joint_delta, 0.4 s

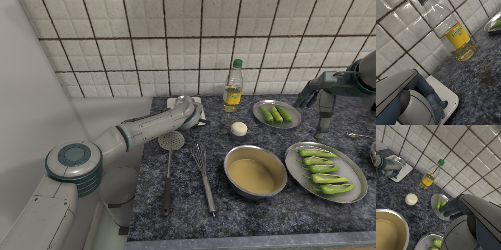R joints 76 70 146 117 29 132 172, 474 -291 273, 0 0 -100, 100 -8 0, 93, tips 15 -10 122, 21 103 119, 4 105 123, -13 105 119, -28 101 98. L joints 92 7 73 54 44 42 -130, 761 -56 27, 30 -8 -95, -92 23 -31, 0, tips 22 -45 80, 18 -50 119, 6 -36 86, -9 -31 78, -19 -32 71. Torso joints 712. Camera 133 -1 556, 75 -1 -66, -2 -100 0

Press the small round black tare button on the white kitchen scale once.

R500497498496498499499500 L499494498489512497491500t499500500i499501500m500500500r500500500l500499501
